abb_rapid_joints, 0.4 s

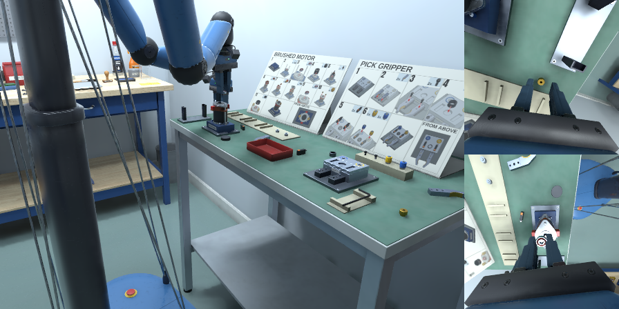R joints -32 16 101 0 -114 -56, 460 20 157, 4 2 -100, -100 3 -4, 21. L joints -6 23 70 0 -93 5, 572 166 44, 0 0 -100, 1 100 0, 34. Torso joints 843. Base. Camera -353 -926 380, 63 69 -36, 74 -67 1
T_ROB_R: MoveAbsJ [-32.0,16.3,100.5,-0.5,-114.3,-56.5], vmax, fine, tool0;
T_ROB_R: g_MoveTo 20.7;
T_ROB_L: MoveAbsJ [-5.8,22.8,70.2,0.0,-92.8,5.5], vmax, fine, tool0;
T_ROB_L: g_MoveTo 33.9;
Set_torso [843.4];
Set_base [0.0,0.0,0.0];

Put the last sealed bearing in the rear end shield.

T_ROB_R: MoveAbsJ [-33.5,16.5,95.7,0.0,-112.2,-56.5], vmax, fine, tool0;
T_ROB_R: g_MoveTo 12.0;
T_ROB_L: MoveAbsJ [-5.8,22.7,70.5,0.0,-93.0,5.5], vmax, fine, tool0;
Set_base [0.1,-0.1,0.0];
